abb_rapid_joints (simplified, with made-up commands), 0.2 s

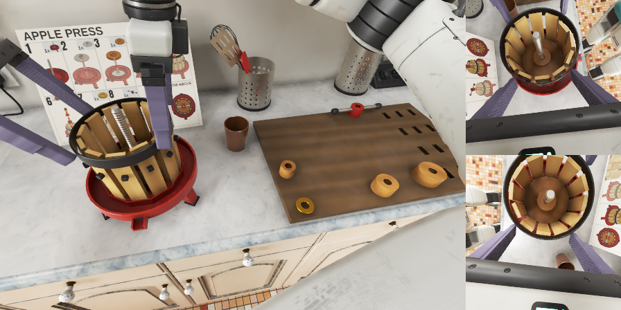R joints 103 22 -81 86 103 -98 -9, 479 -54 206, 3 12 -99, 97 -26 0, 116. L joints 101 33 -85 74 -60 89 -59, 517 97 201, -11 -45 -88, -97 24 0, 117. Torso joints 385. Base. Head -25 48. Camera 141 -33 454, 61 -28 -74, -42 -91 0
T_ROB_R: MoveAbsJ [103.0,22.2,-80.5,85.6,102.6,-98.2,-8.9], v10, fine, tool0;
T_ROB_R: g_MoveTo 115.6;
T_ROB_L: MoveAbsJ [100.7,33.3,-85.3,74.2,-59.9,88.6,-59.4], v10, fine, tool0;
T_ROB_L: g_MoveTo 116.7;
Set_torso [384.9];
Set_base [0.0,0.0,0.0];
Set_head [-24.9,48.0];

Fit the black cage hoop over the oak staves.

T_ROB_R: MoveAbsJ [101.1,22.6,-80.3,87.3,101.3,-94.5,-8.3], v80, fine, tool0;
T_ROB_R: g_MoveTo 113.9;
T_ROB_L: MoveAbsJ [98.7,33.4,-85.0,76.0,-59.4,85.9,-59.4], v80, fine, tool0;
T_ROB_L: g_MoveTo 114.3;
Set_head [-24.8,48.0];
